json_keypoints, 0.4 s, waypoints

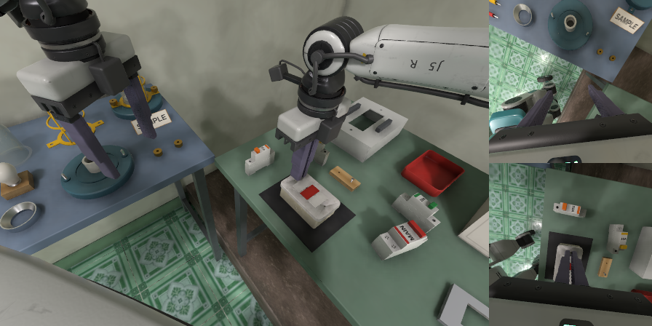R 484 30 75, 1 0 -100, 84 -54 1, 5. L 339 310 178, 1 -1 -100, 100 0 1, 90. Base. Head 21 48. Camera 144 28 458, 63 24 -74, 35 -94 0
{"right": {"points": [482.8, 29.8, 194.7, 472.9, 36.6, 74.6, 494.2, 23.0, 74.8]}, "left": {"points": [338.5, 310.9, 297.8, 394.2, 310.2, 178.2, 284.5, 310.3, 177.4]}, "base": [0.0, 0.0, 0.000], "head": [0.359, 0.838]}

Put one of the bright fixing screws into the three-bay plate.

{"right": {"points": [479.0, 32.1, 192.6, 470.9, 37.6, 72.6, 487.8, 26.8, 72.6]}, "left": {"points": [338.7, 311.0, 297.8, 394.3, 310.3, 178.2, 284.6, 310.4, 177.4]}}
